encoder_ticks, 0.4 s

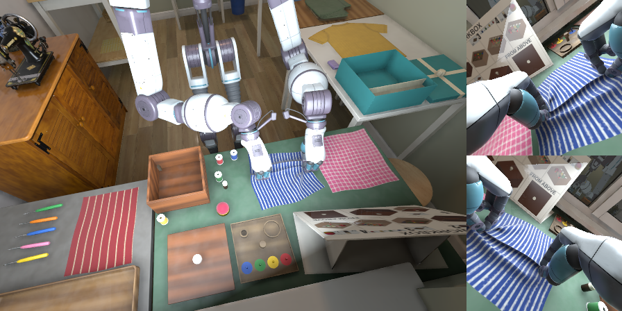R joints 34 12 -52 108 -9 -83 51, 555 96 19, 0 1 -100, 100 4 0, 0, tips 23 49 151, 26 67 152, 9 55 78. L joints 11 23 -4 117 17 -69 10, 561 279 19, 0 0 -100, -100 8 0, 0, tips 22 -52 150, 26 -64 152, 9 -56 79. Torso joints 507. Base. Camera 939 -33 745, -56 5 -83, 18 98 -7
2436,2186,1457,3276,1943,1098,2633,0,23,49,151,26,67,152,9,55,78,2177,2314,2006,3376,2246,1265,2157,0,22,-52,150,26,-64,152,9,-56,79,507,0,0,2048

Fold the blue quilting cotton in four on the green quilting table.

2437,2185,1457,3278,1941,1095,2632,0,24,67,144,28,49,146,9,55,78,2179,2315,2005,3379,2245,1257,2159,0,24,-69,144,29,-47,145,9,-56,79,507,0,0,2048
